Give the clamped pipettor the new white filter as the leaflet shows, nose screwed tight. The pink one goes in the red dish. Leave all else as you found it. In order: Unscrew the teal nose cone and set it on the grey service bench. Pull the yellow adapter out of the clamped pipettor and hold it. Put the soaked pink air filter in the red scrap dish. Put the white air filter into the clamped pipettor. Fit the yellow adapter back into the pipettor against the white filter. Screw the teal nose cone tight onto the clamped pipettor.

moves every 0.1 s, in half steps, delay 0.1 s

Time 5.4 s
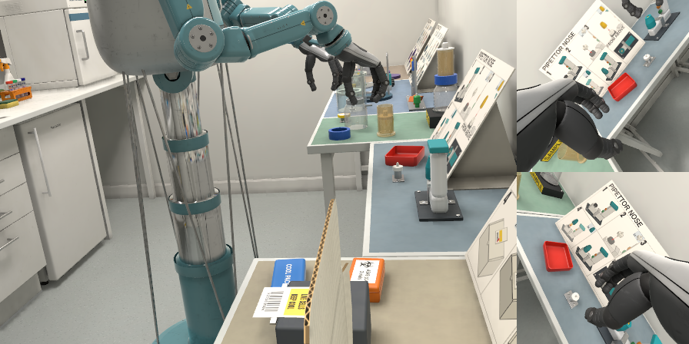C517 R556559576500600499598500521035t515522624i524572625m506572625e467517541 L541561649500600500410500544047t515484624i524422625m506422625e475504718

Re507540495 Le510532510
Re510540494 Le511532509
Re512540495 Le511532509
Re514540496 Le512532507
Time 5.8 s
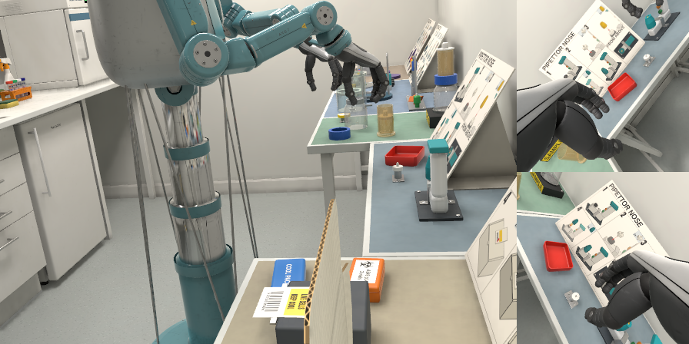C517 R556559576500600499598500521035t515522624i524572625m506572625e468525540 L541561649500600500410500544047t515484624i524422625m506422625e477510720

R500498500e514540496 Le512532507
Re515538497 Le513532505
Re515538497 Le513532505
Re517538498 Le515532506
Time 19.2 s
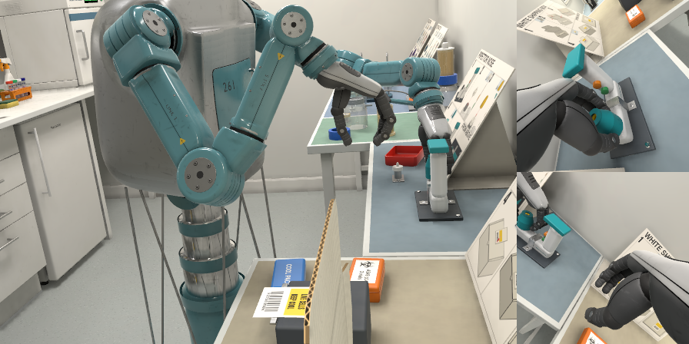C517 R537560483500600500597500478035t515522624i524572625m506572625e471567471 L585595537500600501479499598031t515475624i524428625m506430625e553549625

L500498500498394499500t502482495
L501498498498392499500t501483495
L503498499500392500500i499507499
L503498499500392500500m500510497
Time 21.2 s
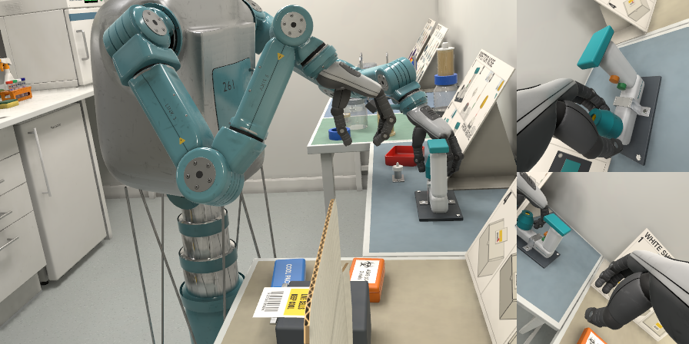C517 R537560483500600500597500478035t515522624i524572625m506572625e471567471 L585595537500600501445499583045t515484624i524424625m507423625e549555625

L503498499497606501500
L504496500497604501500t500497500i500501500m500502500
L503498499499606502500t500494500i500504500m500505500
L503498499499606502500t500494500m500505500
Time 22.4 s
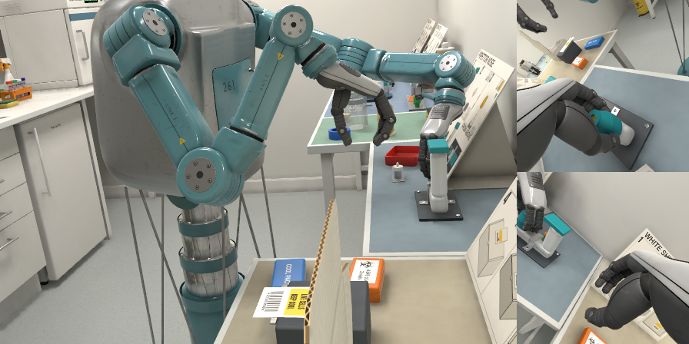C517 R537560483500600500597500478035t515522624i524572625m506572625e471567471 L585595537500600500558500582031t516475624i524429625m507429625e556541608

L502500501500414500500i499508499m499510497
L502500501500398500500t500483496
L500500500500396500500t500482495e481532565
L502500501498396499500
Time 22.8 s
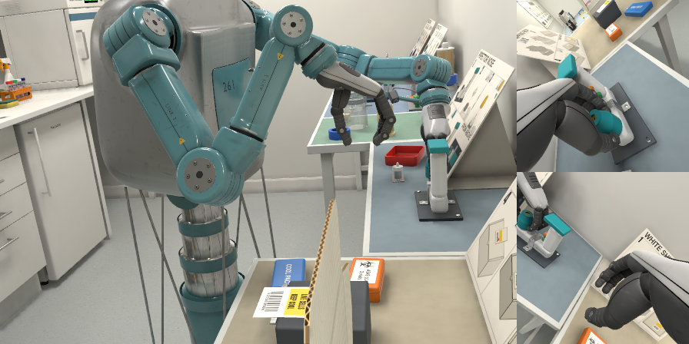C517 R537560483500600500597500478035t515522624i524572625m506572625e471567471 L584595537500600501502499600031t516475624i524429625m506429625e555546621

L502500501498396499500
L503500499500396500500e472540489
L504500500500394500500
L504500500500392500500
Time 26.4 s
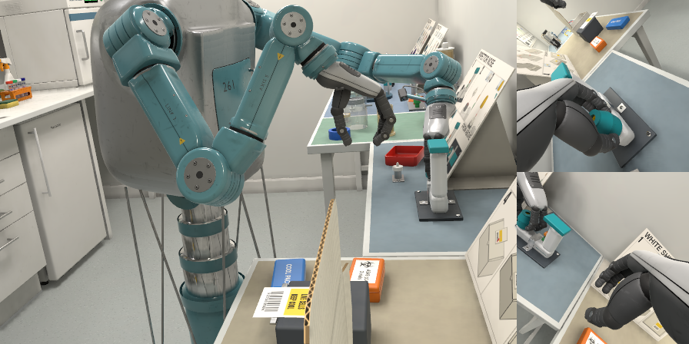C517 R537560483500600500597500478035t515522624i524572625m506572625e471567471 L585594537501600501523499597030t515475624i524430625m506429625e556543617

L502500501498402499500
L502500501498402499500
L502500501499398502500
L503500499500394500500
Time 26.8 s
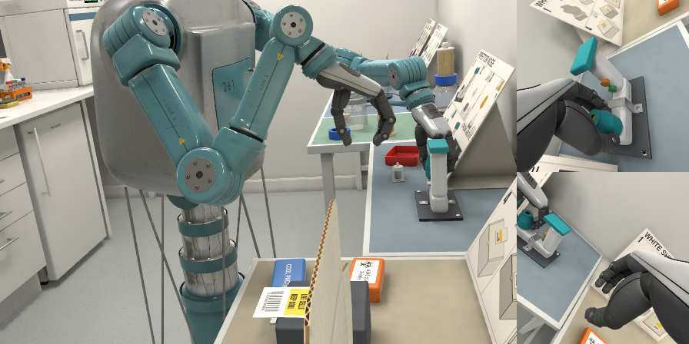C517 R537560483500600500597500478035t515522624i524572625m506572625e471567471 L584594537500600501455500589030t516475624i525430625m507429625e553548627

L503500499500392500500
L502500501499392497500
L503500502501392498500
L503500502500392500500
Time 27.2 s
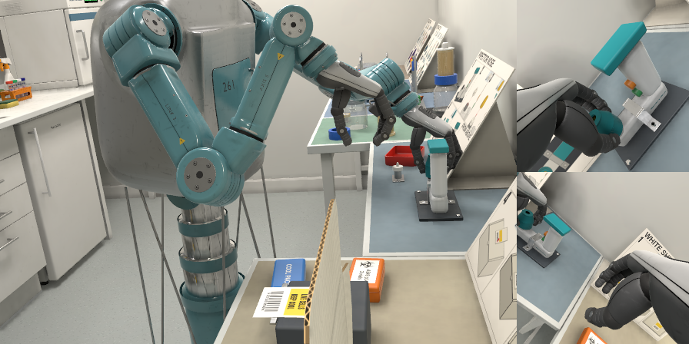C517 R537560483500600500597500478035t515522624i524572625m506572625e471567471 L584594536500600500406500533030t516476624i525430625m507430625e548555619

L503500502500392500500
L503500502501392498500t500483496i498508498m500507498e474492397
L501500503503424499500t500492498i499503499m500503499
L501500503503470499500t500499500i500499500m500499500
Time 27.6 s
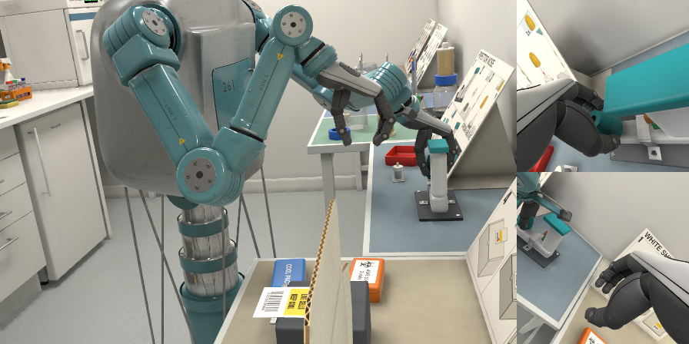C517 R537560483500600500597500478035t515522624i524572625m506572625e471567471 L585594536500600499409500459031t515477624i524431625m507431625e542557599

L501500503500510500500t501500500i500498500m500499500
L501500503500534500500t501501500i500498500m500498500
L502500501500564500500t500501500i500497500m500497500
L502502501500594500500t499502500i500496500m500496500e528502592
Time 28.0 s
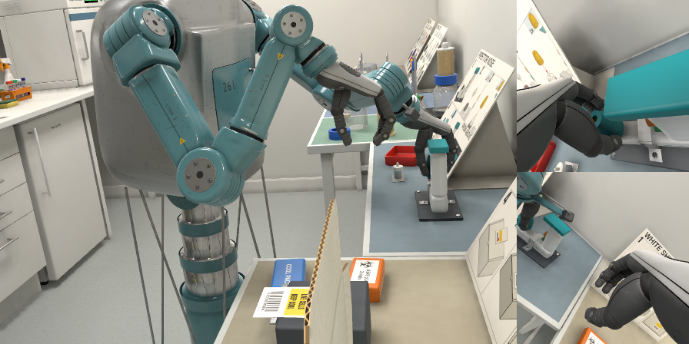C517 R537560483500600500597500478035t515522624i524572625m506572625e471567471 L585594537500600500405500467036t517480624i524429625m507429625e542557597

L500502500500614500500t498504500i500495500m500495500
L497500501500620500500
L497500498499622502500
L497500498499620502500t499500500e530460577
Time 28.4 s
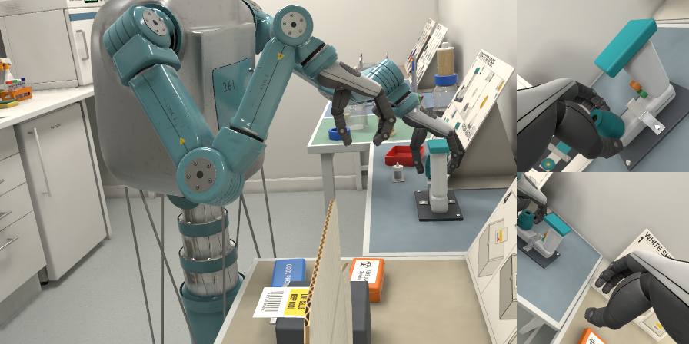C517 R537560483500600500597500478035t515522624i524572625m506572625e471567471 L585594537500600501410500543045t515484624i524424625m507424625e548556616

L497498501497614501500
L497498501497608501500t500499500e529450530
L498498499497602501500
L501496498497600501500
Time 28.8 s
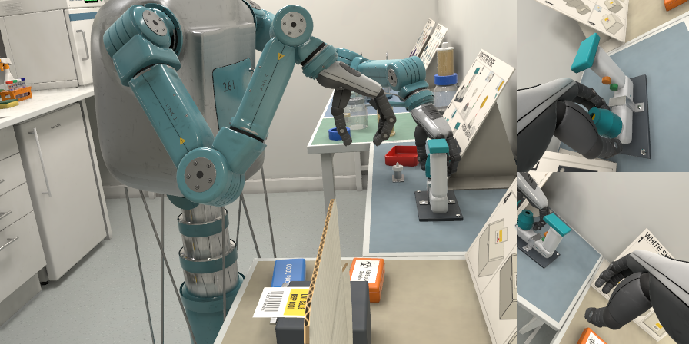C517 R537560483500600500597500478035t515522624i524572625m506572625e471567471 L585595537500600502466498594045t515483624i524424625m507423625e553548627

L501498498499600502500t500498500i500502500m500502500
L501498498499602502500t500495500i500505500m500504500
L499498497497604501500t500495500m500504500
L498498499497576501500t500495500i500505500m500504500
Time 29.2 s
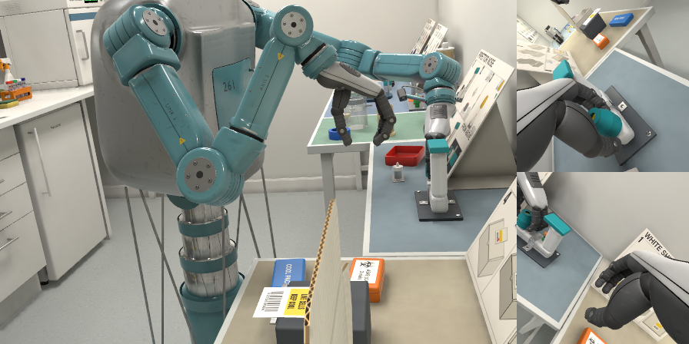C517 R537560483500600500597500478035t515522624i524572625m506572625e471567471 L585594537500600501537499593039t515480624i524426625m507426625e557542618

L498500499498534499500t500496500i499500500m500504500
L501500503501508498500t500501500m500504500
Lt500500499i500501500m500499500
Lt500493498i500505499m500502499
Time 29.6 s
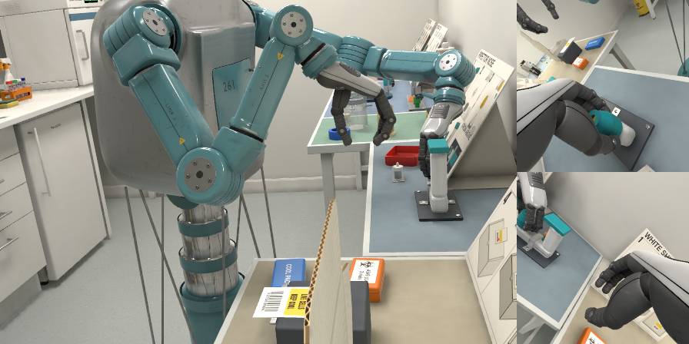C517 R537560483500600500597500478035t515522624i524572625m506572625e471567471 L585594537500600500559500581035t515478624i523427625m507429625e557539608

L502502501500482500500t501488498i500507499m500505498
L502500501500444500500t501491499i499505499
L502500501500412500500t501490498i499505499m499505499
L499500502500400500500t501488498i499507499m499506499
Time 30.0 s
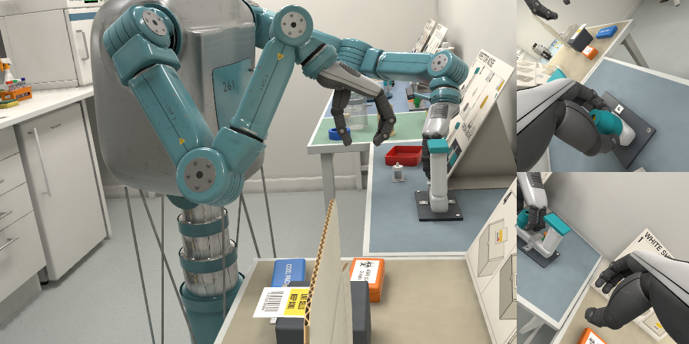C517 R537560483500600500597500478035t515522624i524572625m506572625e471567471 L585594537500600501536499593031t515476624i524429625m507429625e557541613

L500498500498402499500t501486497i499508498m499507498
L502498501498404499500t501485496i499509498m500508497
L502498501498406499500t501483495i498510498m500509497
L502498501498402499500
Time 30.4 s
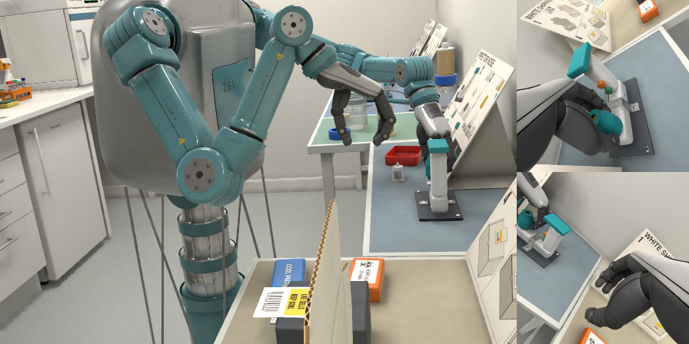C517 R537560483500600500597500478035t515522624i524572625m506572625e471567471 L584594537500600501468499595030t515475624i524429625m506430625e555545627

L503498499500394500500
L503496499500390500500
L504496500498390499500
L504496500499390497500
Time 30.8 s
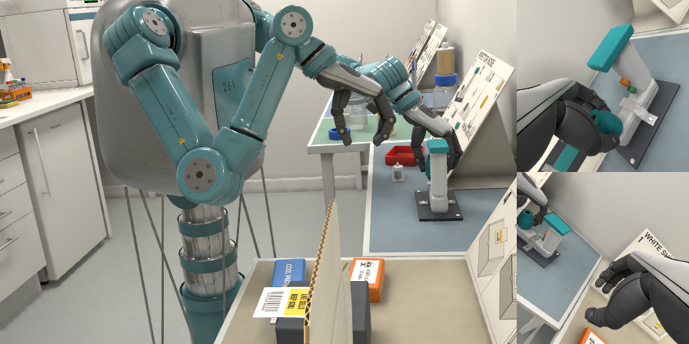C517 R537560483500600500597500478035t515522624i524572625m506572625e471567471 L584594537499600501413499549030t515475624i524430625m506430625e551552622

L503496502501392498500
L502496501501422498500
L502496501501464498500
L501498503i499508498m500506498
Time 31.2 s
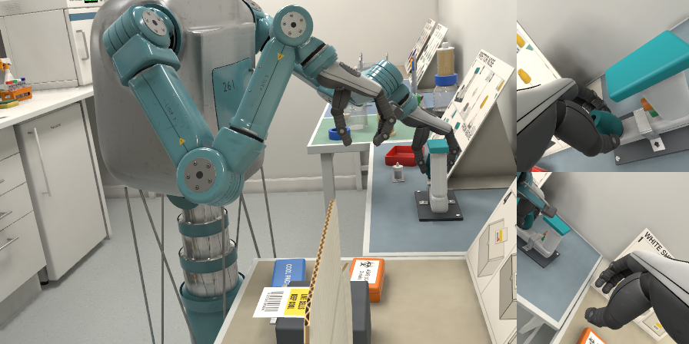C517 R537560483500600500597500478035t515522624i524572625m506572625e471567471 L585593536500600500401500487030t515476624i523431625m506431625e546556606

Lt501487497i500506499m500504499
Lt501485496i499507498m500505498
L502496501t501482495i499508498m500507498
L503480499t501481495
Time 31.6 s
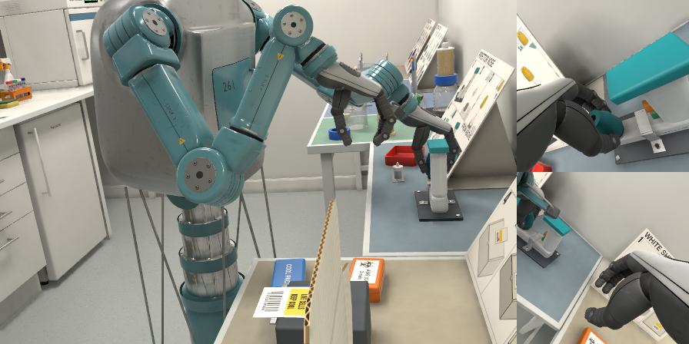C517 R537560483500600500597500478035t515522624i524572625m506572625e471567471 L585593537500600500401500486031t515476624i524430625m506431625e546556605

L499458502e516482500
L489440507500506500500t501486497i499507498m500505498
L473438523500510500500t500488498i499506499
L446466543500520500500
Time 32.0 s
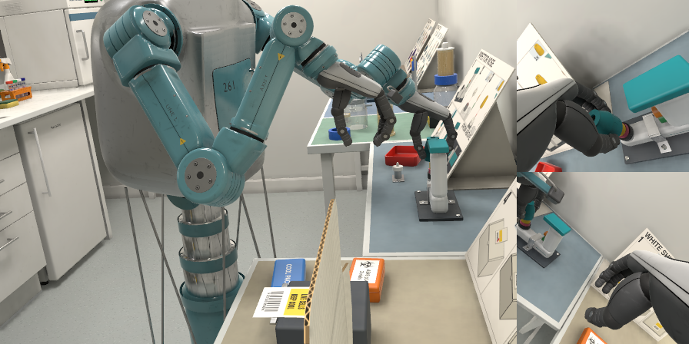C517 R537560483500600500597500478035t515522624i524572625m506572625e471567471 L583584538501600500401501488031t515476624i524430625m506430625e548553605

L427506559502528501500t501485496i499507498m500506498
L424542565502532501500t502483496i499509498m500507498
L434564559501532503500t502482495m500508498e476528597
L449584545501532503500e474520589
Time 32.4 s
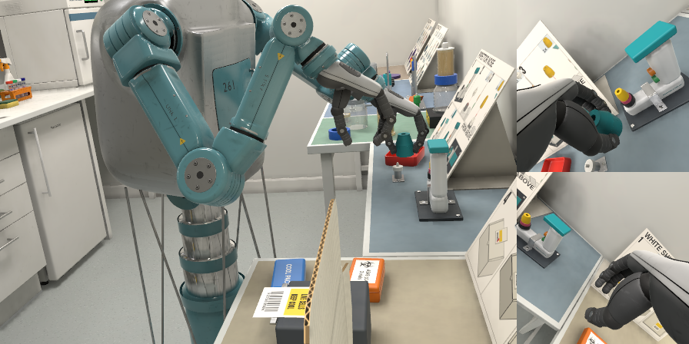C517 R537560483500600500597500478035t515522624i524572625m506572625e471567471 L570586549501600500400501507030t515475624i524430625m506430625e547558619

L467592529502532501500t501486496i499507498m500506498
L483584513500526500500t501489497m500505498
L495566504499518502500t501488497m500506498
L500544500499510502500
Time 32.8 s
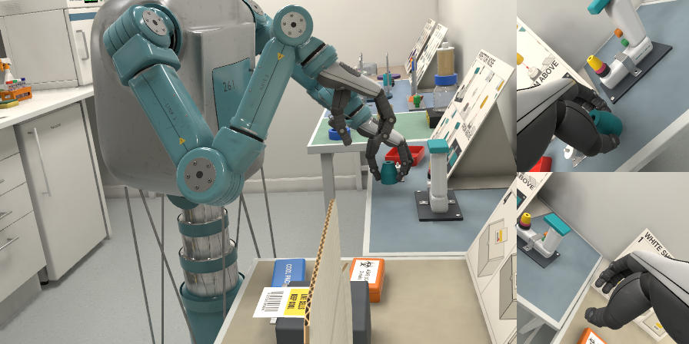C517 R537560483500600500597500478035t515522624i524572625m506572625e471567471 L564603555501600500404500527031t515476624i524430625m506430625e541561634

L500528500i499506499m500505499
L500512500
Lt501492498i499504499m500503499
L500502500500496500500t500498500i500501500m500501500
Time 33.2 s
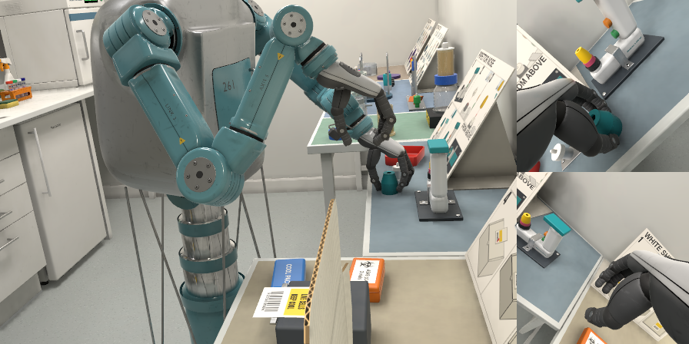C517 R537560483500600500597500478035t515522624i524572625m506572625e471567471 L564608555500600500405500530031t515476624i524430625m506430625e540563636

L502502501500494500500t500501500i500499500m500499500
Lt500501500i500499500m500499500
L500502500t500502500i500498500m500498500
Lt500502500i500498500m500497500
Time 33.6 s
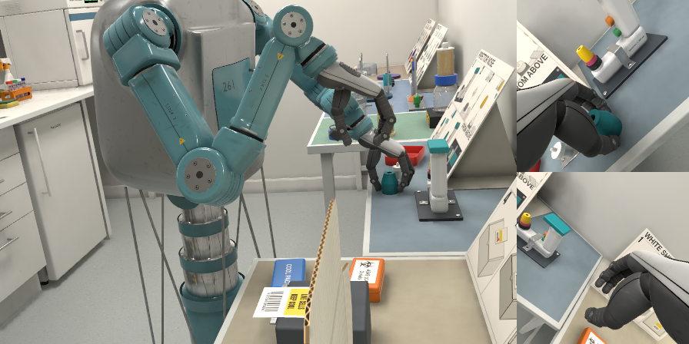C517 R537560483500600500597500478035t515522624i524572625m506572625e471567471 L564608555500600500404500528034t514478624i524428625m506428625e540563636

Lt500506500i500494500m500494500
hold
Lt501505500
R502502504 L500494500
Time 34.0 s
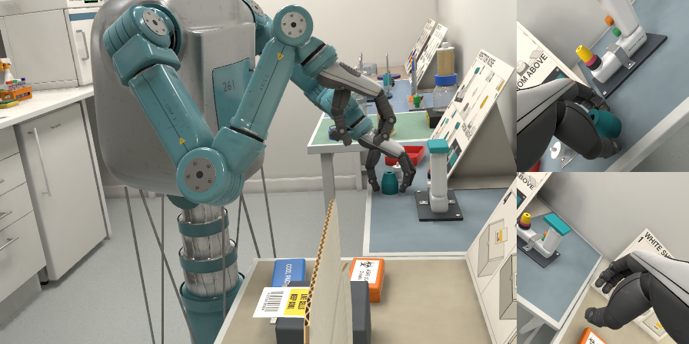C517 R537560483500600500597500478035t515522624i524572625m506572625e471567471 L564608555500600500404500528045t514483624i524423625m506422625e539563636

R513508517e504494493 L500480500
R526516536500498500500e507488488 L500462500
R540524555500496500500e518486492 L500440500
R549532572500496500500e530494515 L503430502500502500500
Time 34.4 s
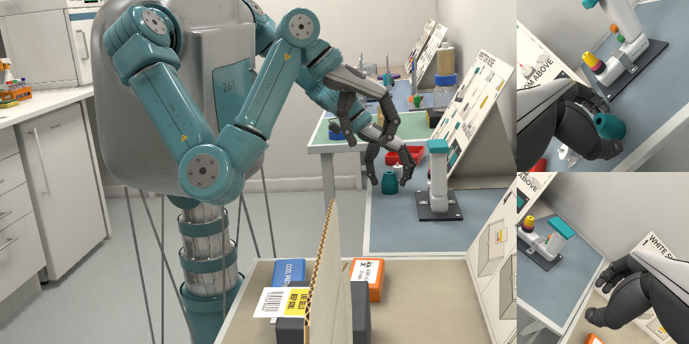C517 R541562488500600500598500478035t515522624i524572625m506572625e472566470 L563603555500600500404500528048t515485624i524422625m506422625e540562635

R555536585500494500500 L512442511500510500500
R554534591 L523460520500520500500
R548530597e541504553 L530474529500530500500
R542528600501498498500e542488536 L534480533500534500500
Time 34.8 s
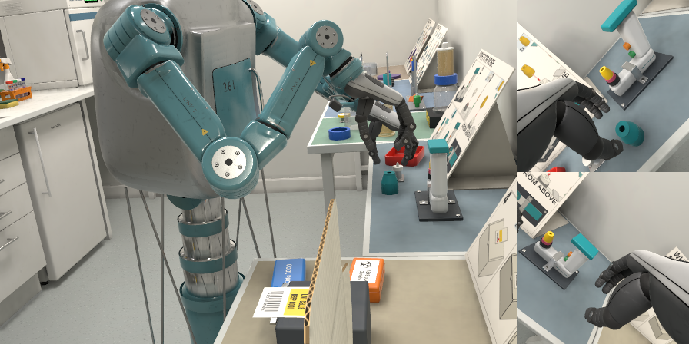C517 R552569505499600500598501481035t515522624i524572625m506572625e480565477 L567592557500600500407500537048t515485624i524422625m506422625e544557638

R533524602e546474520 L532484537500536500500
R528522604e553464517 L529484542500536500500t500496500i499504500m500504500
R527522606e558458524 L522484554500534500500t500495500i499505500m500505500
R535522599e557458533 L518484566500532500500
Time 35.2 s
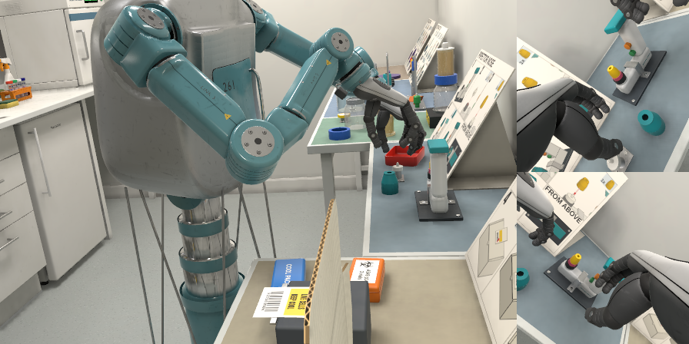C517 R559574527500600499598500482035t515522624i524572625m506572625e490561483 L573589566500600500420500560044t515483624i524424625m506424625e546549651

R558524572e547466543 L511488573500532500500t500496500i500501500m500501500
R579526539e537474544 L506490573500532500500t500501500
R590526503e529476533 L504490558499524502500t500499500i500501500m500501500
R585522484e529466514 L501494538499516502500t500492499i500505500m500505499
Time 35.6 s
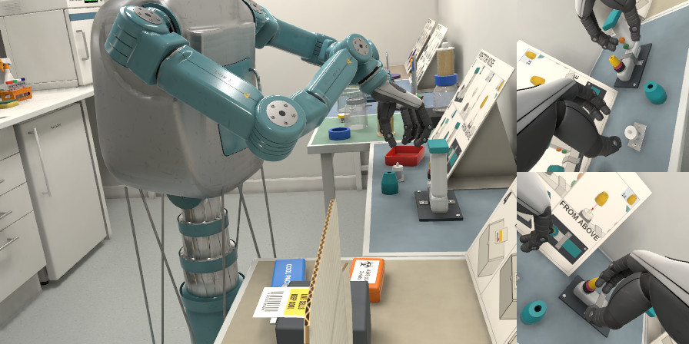C517 R572579540500600500598500482035t515522624i524572625m506572625e500553491 L575586580501600500435500576039t515480624i524427625m506426625e541537668

R568514479e525462501 L502498517t500500501i500499500m500500501
R544508484e519468495 Lt500501500i500499500m500499500
R521504491e509484496
Lt500501500
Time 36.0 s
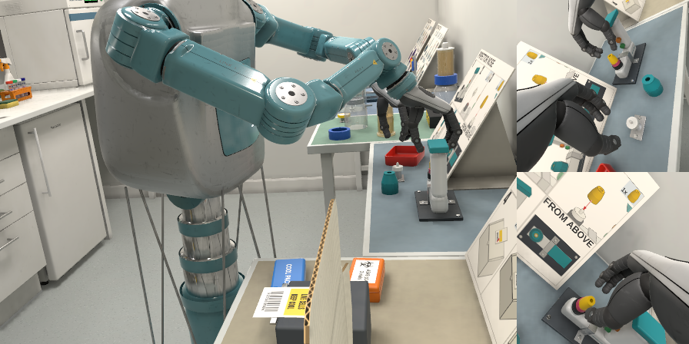C517 R584582537500600500598500482035t515522624i524572625m506572625e506546493 L575585584500600500439500579036t515478624i524427625m506427625e539533673

hold
hold
R498510499
R498520499
R498530499
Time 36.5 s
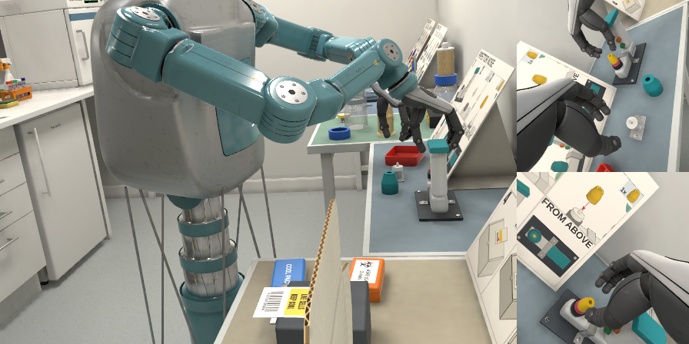C517 R585583536500600500598500482035t515522624i524572625m506572625e506546493 L575585584500600500439500579037t515479624i524427625m506427625e539533672

R500534500t500502500i500498500m500498500
R500532500t500504500i500496500m500496500
R500524500t500504500i500496500m500496500
R500512500t500504500i500496500m500496500
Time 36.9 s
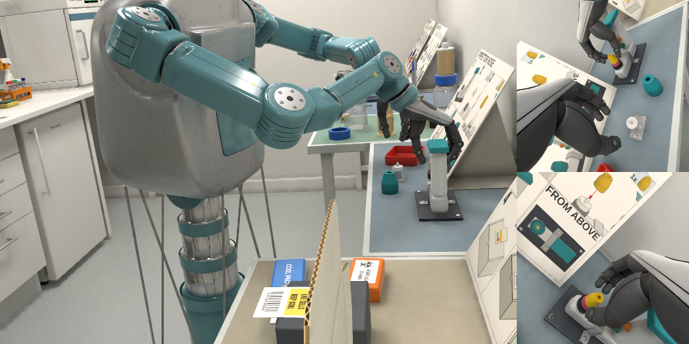C517 R584589536500600500598500482032t515523624i524570625m506570625e504549493 L575585584500600500439500579037t515479624i524427625m506427625e539533672

R500504500t500503500i500496500m500496500
Rt500503500i500496500m500496500
Rt500503500i500496500m500496500
Rt500503500i500496500m500496500
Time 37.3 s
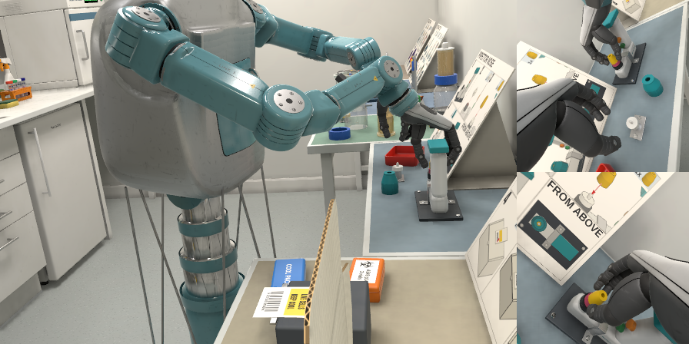C517 R584591536500600500598500482022t515527624i524565625m506565625e504549493 L575585584500600500439500579037t515479624i524427625m506427625e539533672

Rt500504500i500495500m500496500
Rt500501500i500495500m500496500
Ri500499500m501500500
Rt500507498i499498499m500498499
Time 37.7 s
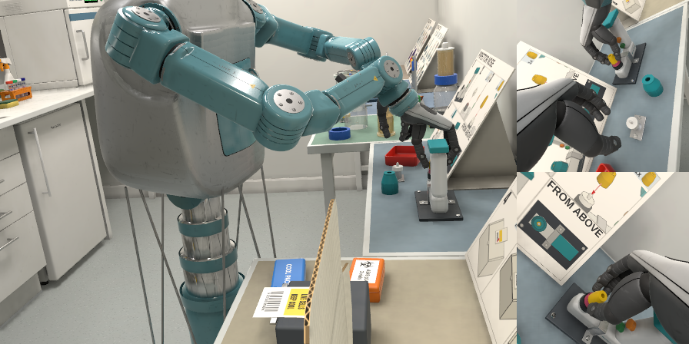C517 R584591536500600500598500482017t515529625i524561626m506561625e504549493 L575585584500600500439500579037t515479624i524427625m506427625e539533672

Rt501513497i499496498m500496498
R500494500t501513497i499495498m499495498
R500482500t501513497i499493498m500494498
R497466501
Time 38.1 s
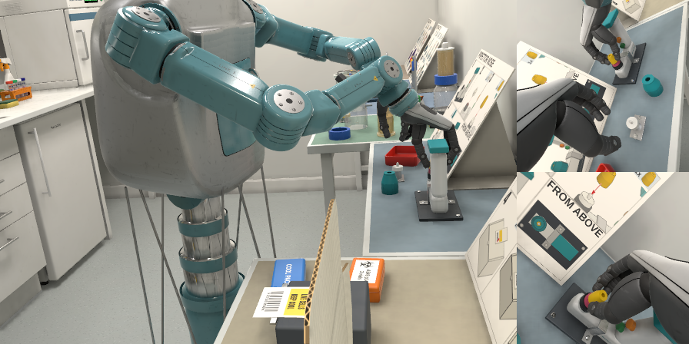C517 R584591536500600500598500482015t516531624i524561625m506561625e504549493 L575585584500600500439500579037t515479624i524427625m506427625e539533672

R494452503
R472456509m500493497 L498498492
R437470517e488508477 L498496476
R410484513e476522465 L497494450
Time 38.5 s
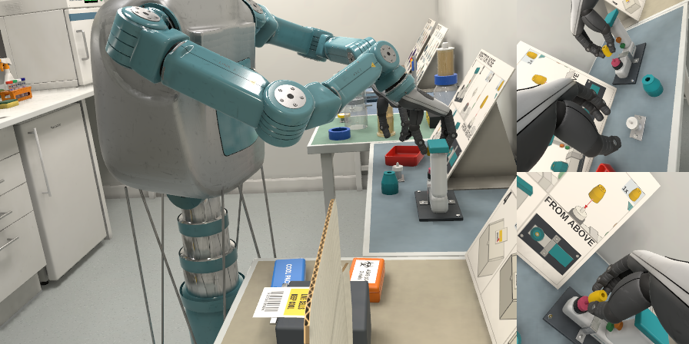C517 R582582537500600500598500482014t516531624i524561625m507561625e505548492 L575585583500600500439500579037t515479624i524427625m506427625e539533672

R402490499e468526459 L495494424
R416494470 L495492405
R438496435 L495490396e543534405
R457496411 L503492395
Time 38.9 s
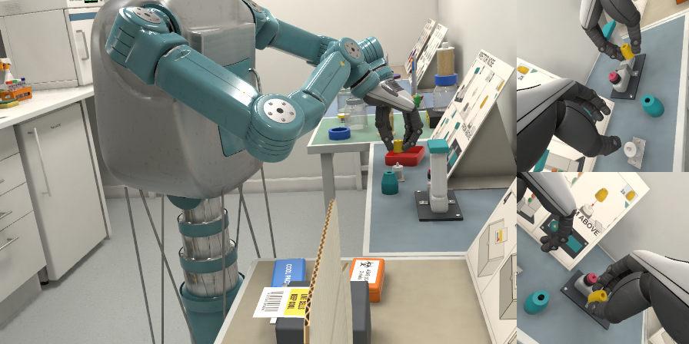C517 R564580537501600500598499482014t516531624i524560625m507561625e498552483 L574584569500600500439500579037t515479624i524427625m506427625e546540660

R466496399 L519496395
R471498402 L533504403
R474498409 L544508415
R478498425 L543508433
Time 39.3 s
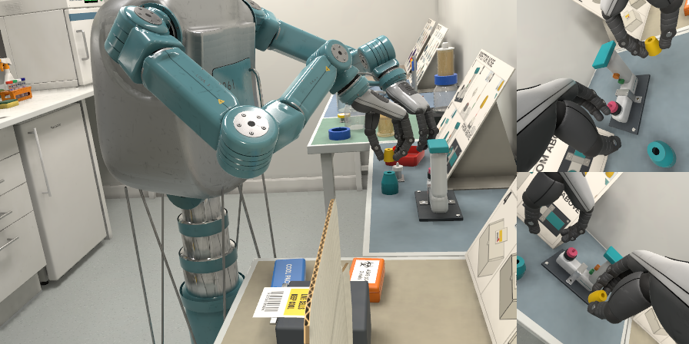C517 R556579517501600500598499482014t516531624i524560625m507561625e487553467 L577583548500600500439500579037t515479624i524427625m506427625e553545639

R484498447 L531506453
R491498472 L519504474
R497500489
hold
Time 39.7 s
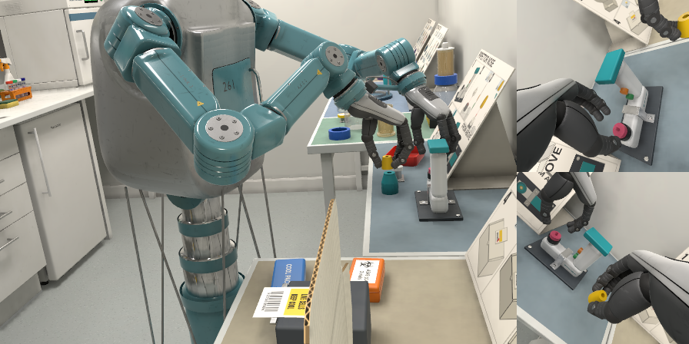C517 R552578505500600500598500482014t516531624i524560625m507561625e479551459 L584585537500600500439500579037t515479624i524427625m506427625e555545627

R500500500 L500500500
hold
L500502500
L500510500
L500522500
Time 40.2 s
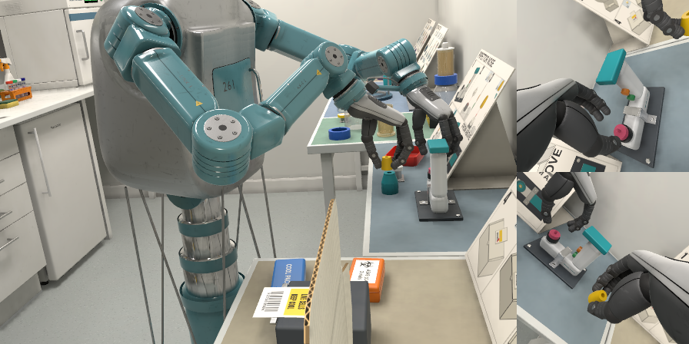C517 R552578505500600500598500482014t516531624i524560625m507561625e478551459 L584585536500600500439500579037t515479624i524427625m506427625e555545627

L500532500
L500538500t500497500i500502500m500502500
L500532500t500495500i500504500m500504500
L500524500i500504500m500504500
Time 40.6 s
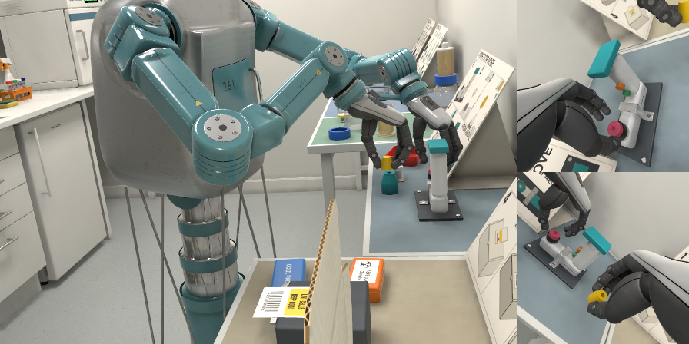C517 R552578505500600500598500482014t516531624i524560625m507561625e478551459 L585591536500600500439500579036t515478624i524428625m506428625e553548627

L500514500t500496500i500504500m500504500
Lt500496500i500504500m500504500
Lt500496500i500504500m500504500
Lt500496500i500504500m500504500
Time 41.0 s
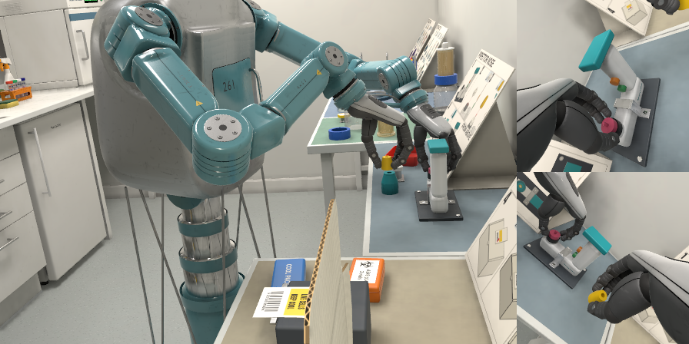C517 R552578505500600500598500482014t516531624i524560625m507561625e478551459 L585594536500600500439500579025t515473624i524433625m506433625e552549627

Rt502513496 Lt500501500i500504500m500504500
Li500499500m500504500
Lt500496499i500501500m500501500
Lt501490498i500503499m500502499
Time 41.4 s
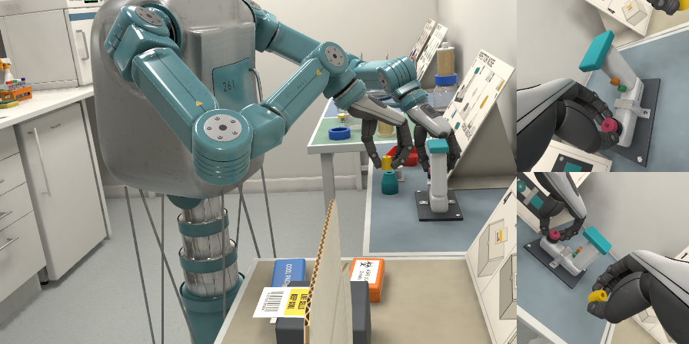C517 R552578505500600500598500482014t516531624i524561625m507561625e478551459 L585594536500600500439500579022t515473625i524436626m506437625e552549627

Lt501489498i499505499m500503498
L499494502t500494499i499503499
L500482500t500494499i499504499
L500468504t501493498m500505498
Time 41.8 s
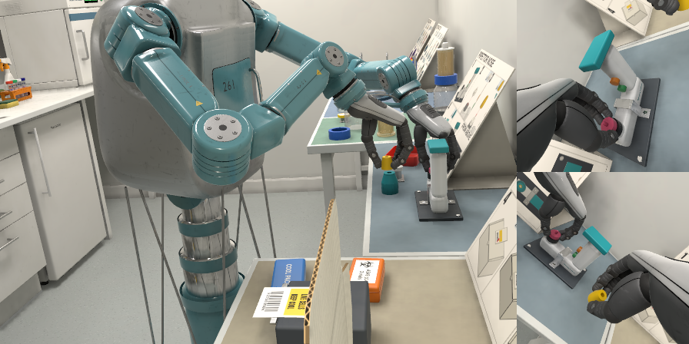C517 R552578505500600500598500482014t517531624i524561626m507560625e478551459 L585594537500600500439500579019t515470624i524436625m507436625e553549627

L501458514t501492498i500505499
L503464539t501491498i500506499e509478537
Re503494495 L505482572m499505499e500480569
L505498595t501490497
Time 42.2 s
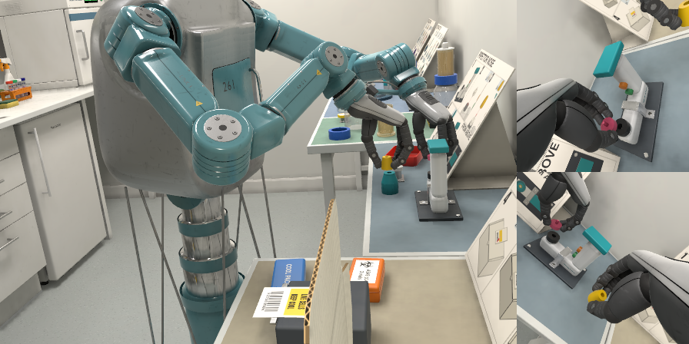C517 R552578505500600500598500482014t517531624i524561626m507560625e478551459 L585587540500600500439500579018t515470624i524436626m507437625e554546630

L504504606
L504506606
L505506607m500505498
Rt500512496m499494498 L504506606
